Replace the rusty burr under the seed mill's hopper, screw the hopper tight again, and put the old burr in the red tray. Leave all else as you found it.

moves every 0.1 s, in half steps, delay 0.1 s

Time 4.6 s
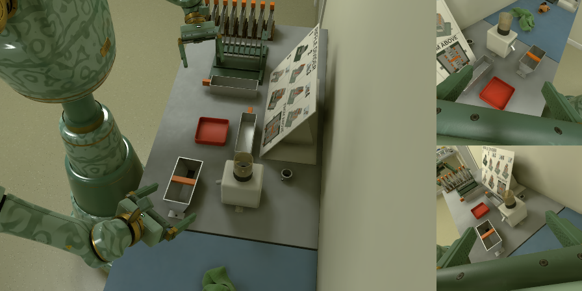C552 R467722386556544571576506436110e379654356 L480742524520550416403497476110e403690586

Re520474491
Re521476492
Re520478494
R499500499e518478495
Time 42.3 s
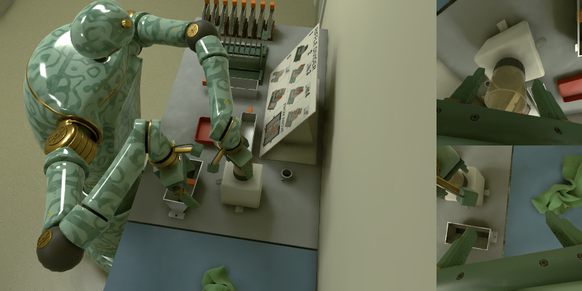C552 R476739404541591498513492401110e412709349 L506770440517598512435502576076e481698501

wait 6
L499498501
hold
hold
hold
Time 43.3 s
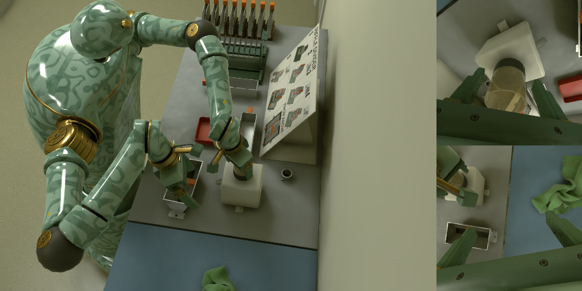C552 R476739404541591498513492401110e412709349 L506770440518598512435503576076e481698501

L499502501499510501500
L499506504497522506500
L502512507497538509500e521510528
L503516508496552513500e526516536
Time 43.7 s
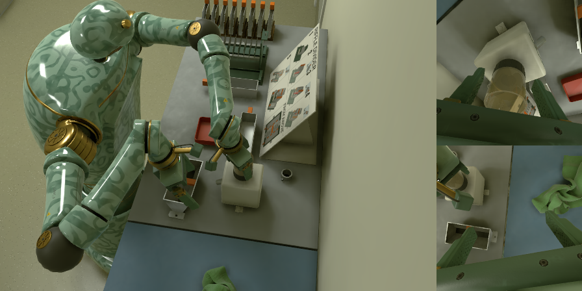C552 R476739404541591498513492401110e412709349 L506771440517598509443502582076e482698503

L504520507496564516500
L506522508498570517496
L507520507500568517500
L506518503502560516500
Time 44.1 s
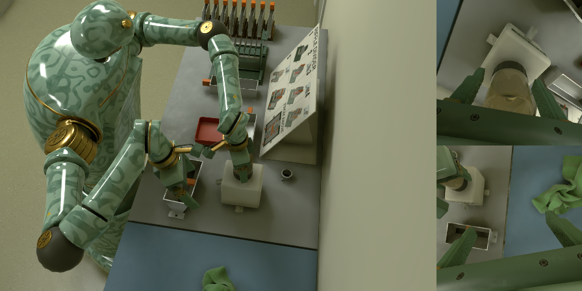C552 R476739404541591498513492401110e412709349 L507775442508600500486501599072e488704510

L504514501503546511500
L503510500502530507479
L501504501502516504500
hold
